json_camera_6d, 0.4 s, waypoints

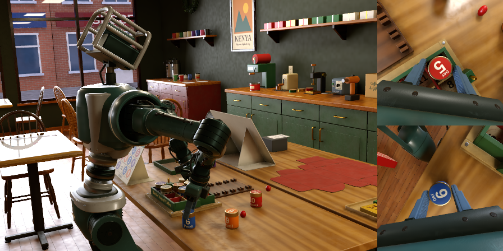R 1 305 1495, -26 92 28, 32 -19 93, 48. L 56 260 1708, 46 89 2, -32 19 -93, 59. Base. Camera 621, -4 -98 -18
{"right": {"position": [0.001, 0.305, 1.495], "rotation": [-0.911, -0.331, 0.245, 0.319, -0.194, 0.928], "gripper": 0.048}, "left": {"position": [0.056, 0.260, 1.708], "rotation": [0.828, -0.424, -0.367, -0.316, 0.189, -0.930], "gripper": 0.059}, "base": [0.000, 0.000, 0.000]}

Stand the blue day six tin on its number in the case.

{"right": {"position": [0.000, 0.295, 1.493], "rotation": [-0.911, -0.330, 0.248, 0.320, -0.186, 0.929], "gripper": 0.042}, "left": {"position": [0.056, 0.248, 1.707], "rotation": [0.828, -0.424, -0.367, -0.316, 0.189, -0.930], "gripper": 0.066}, "base": [-0.001, 0.000, 0.000]}
